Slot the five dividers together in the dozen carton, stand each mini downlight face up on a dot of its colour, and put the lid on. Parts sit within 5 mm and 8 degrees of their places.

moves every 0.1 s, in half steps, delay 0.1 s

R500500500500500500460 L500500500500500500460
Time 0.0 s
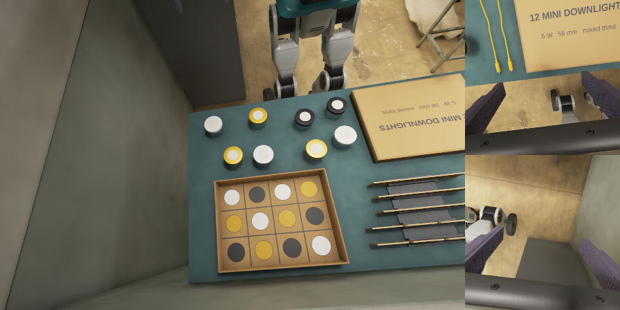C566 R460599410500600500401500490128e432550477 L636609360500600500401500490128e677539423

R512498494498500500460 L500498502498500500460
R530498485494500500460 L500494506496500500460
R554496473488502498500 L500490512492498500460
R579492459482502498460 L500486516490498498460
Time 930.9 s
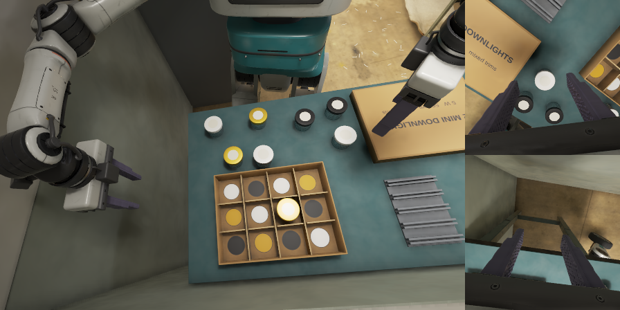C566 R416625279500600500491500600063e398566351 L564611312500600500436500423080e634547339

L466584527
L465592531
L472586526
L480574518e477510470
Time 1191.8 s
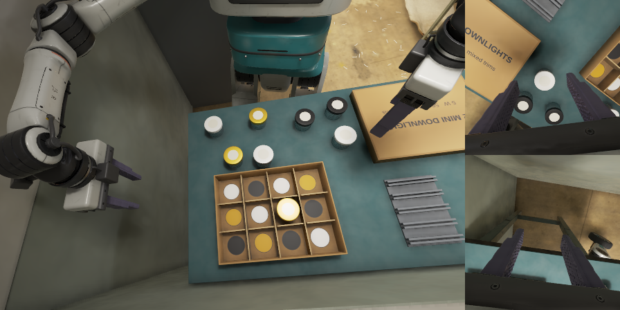C566 R416625279500600500491500600063e398566352 L565609311499600500436499423080e635547340

L506484496
L502494498
hold
hold
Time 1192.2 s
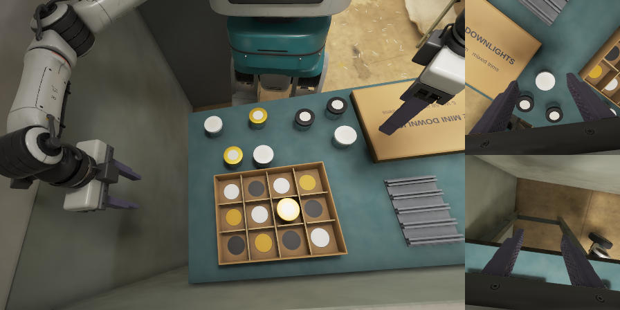C566 R416625279500600500491500600063e398566352 L566606310500600500436500423080e635546340

L494516504
L486534510
L478554518e492500488
L470570525e486498480
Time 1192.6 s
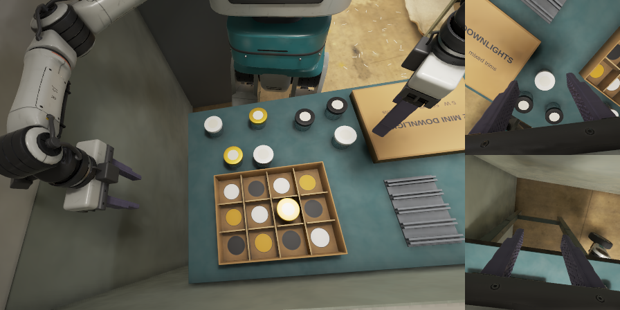C566 R416625279500600500491500600063e398566352 L564611312500600500436500423080e635547339

L466584529e477502470
L465592531
L470586525
L478574516
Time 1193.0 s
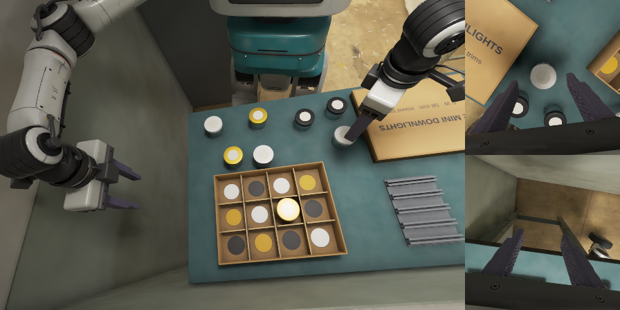C566 R416625279500600500491500600063e398566352 L557629318501600500436501423080e630547333

L488556510
L494538506
L498520502
hold
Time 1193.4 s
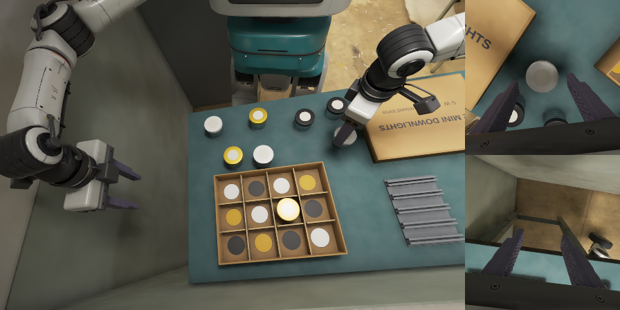C566 R416625279500600500491500600063e398566351 L555641320500600500436500423080e626550327

hold
hold
hold
L506486496
L512468490
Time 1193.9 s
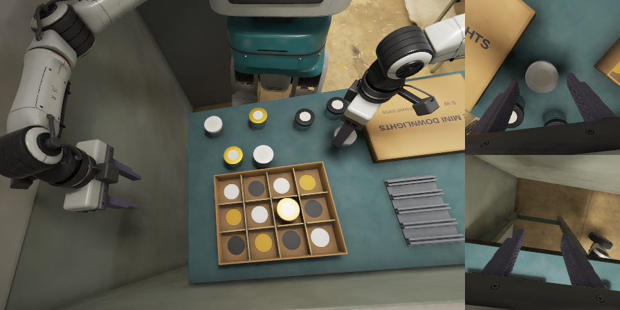C566 R416625279500600500491500600063e398566352 L555640320500600500436500423080e626551327

L518446486
L524430482
L528414476
L532406473
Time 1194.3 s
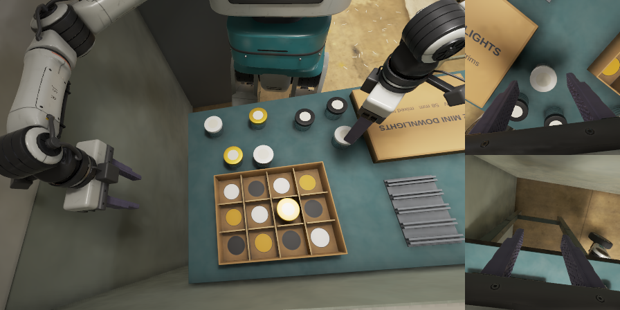C566 R416625279500600500491500600063e398566352 L559627316500600500436500423080e631549333

L530412475
L526424480500500498500
L518444484
L512464490
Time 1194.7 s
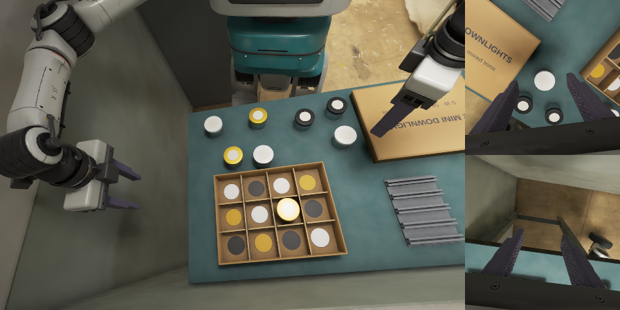C566 R416625279500600500491500600063e398566352 L565609311500600500436500423080e635548339

L506484494e500490504
L502496498
hold
L500500500
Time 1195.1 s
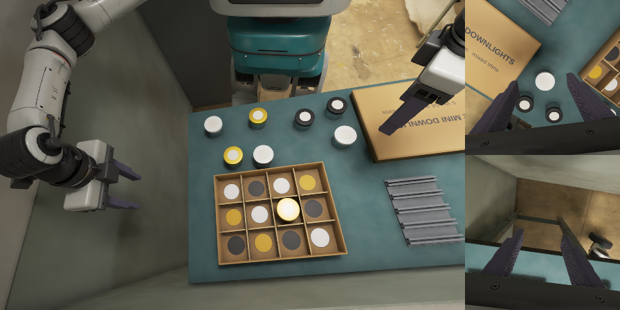C566 R416625279500600500491500600063e398566352 L566606310500600500436500423080e635546340

L500502500
L494514504
L486532510
L478554518
L470570525
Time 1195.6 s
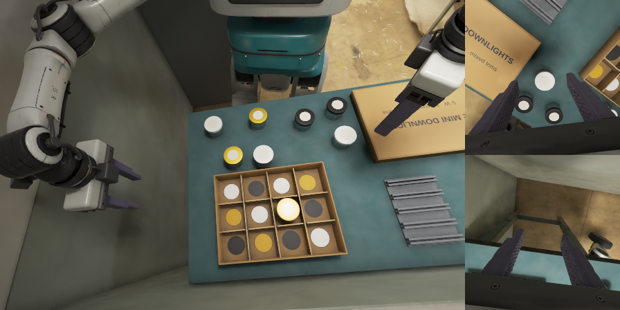C566 R416625279500600500491500600063e398566352 L565609311500600500436500423080e634547339

L466584529e482504472
L467592531e475504466
L470586525
L478574518
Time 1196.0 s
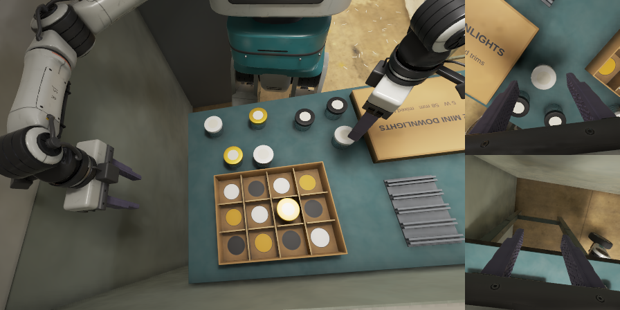C566 R416625279500600500491500600063e398566351 L558627317501600500436500423080e630548333

L488556510
L494538504
L498518500
L500506500
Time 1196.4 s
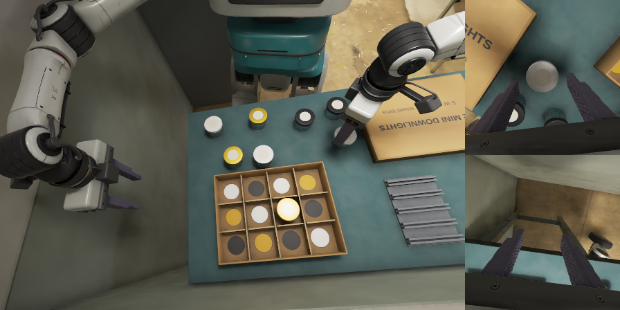C566 R416625279500600500491500600063e398566351 L555640320501600500436500423080e626551327

hold
hold
L506484496
L512466490
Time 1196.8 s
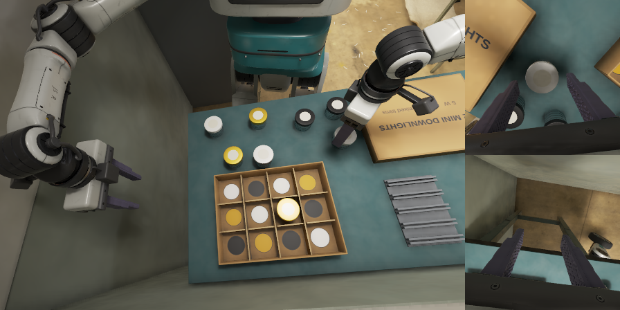C566 R416625279500600500491500600063e398566351 L555641320500600500436500423080e626551327

L518446486
L524430482e525484536
L528414476e525482538
L532406473e521486534
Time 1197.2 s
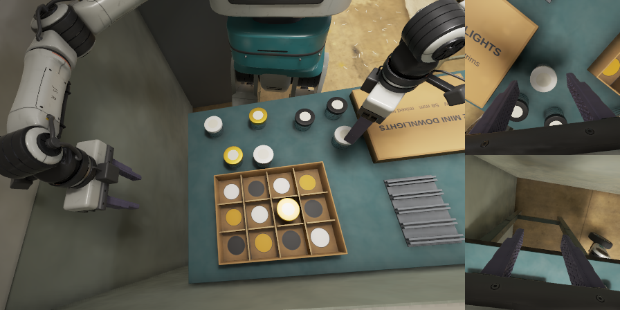C566 R416625279500600500491500600063e398566351 L559627316500600500436500423080e631549333

L530412475e516488528
L526426480e508490518
L518444484e504490510
L512464490
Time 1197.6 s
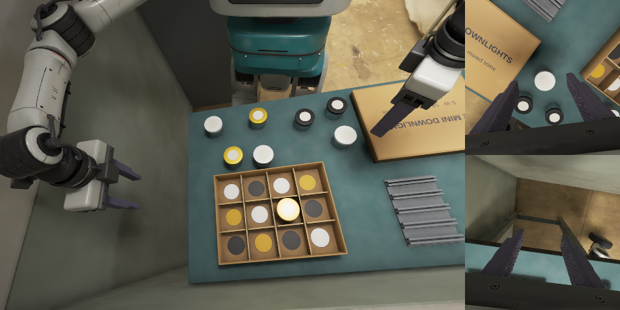C566 R416625279500600500491500600063e398566352 L565609311500600500436500423080e635547340

L506482496
hold
L500500498
hold
hold
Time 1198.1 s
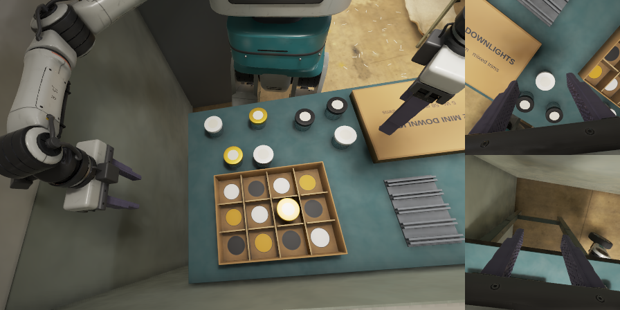C566 R416625279500600500491500600063e398566352 L566606310500600500436500423080e635546340

hold
L494516506
L486534512
L478552518
L470570525
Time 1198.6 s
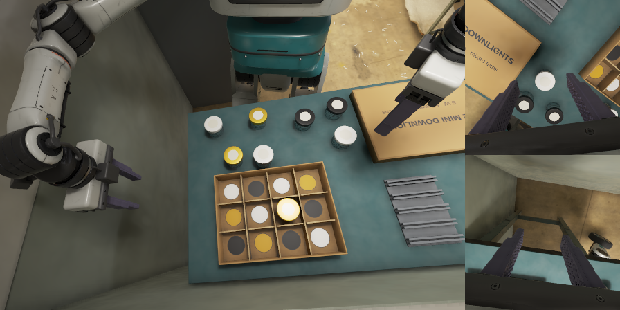C566 R416625279500600500491500600063e398566352 L565609311500600500436500423080e634547339

L464586529e484502472
L464592529
L472584524
L480574518
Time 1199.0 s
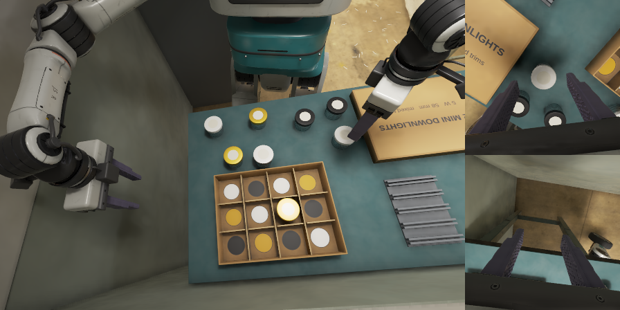C566 R416625279500600500491500600063e398566351 L558627317501600500436500423080e630547333

L488556510
L494538504500500502500
L496520500
hold
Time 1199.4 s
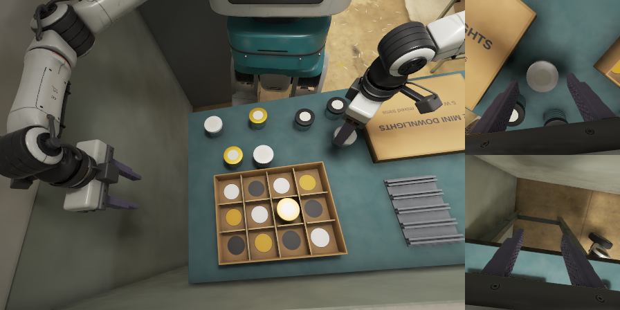C566 R416625279500600500491500600063e398566351 L555640320500600500436500423080e626551327

hold
hold
L506484496
L512466492
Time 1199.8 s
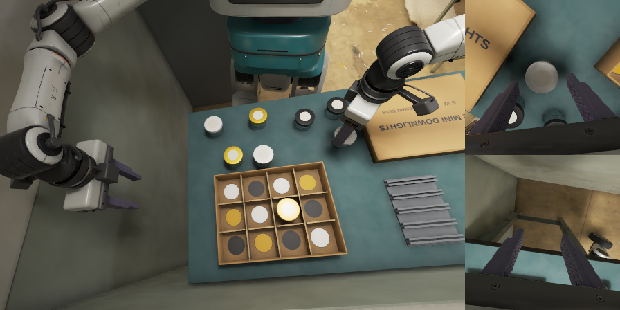C566 R416625279500600500491500600063e398566352 L555640320500600500436500423080e626551327

L518446486e521484530
L524430480e525482536
L530414475e525486538
L532406473e521488534
